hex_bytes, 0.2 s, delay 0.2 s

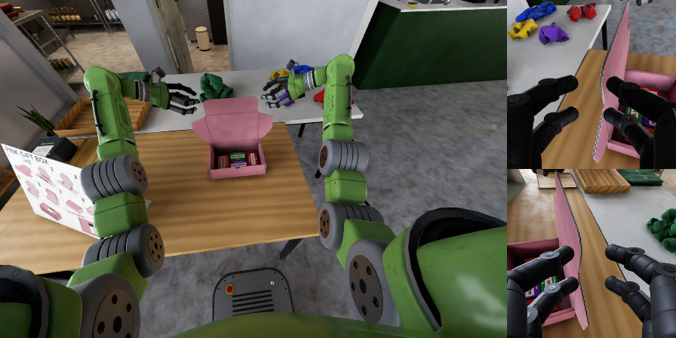R 56 370 633, -85 47 23, 17 -16 97, 30, tips 18 -24 146, 18 21 146, -18 22 146, -18 -22 146. L -233 371 596, 76 48 44, 42 16 -90, 27, tips 18 22 147, 18 -21 147, -18 -21 147, -18 21 146. Base. Camera 1475, 0 81 59, 100 0 0

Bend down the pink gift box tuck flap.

81679E90B800800800C8E8007E180980082F80F80081F80F8007E280F81B865904800800800C81800800800800800800800800800800800800800800800
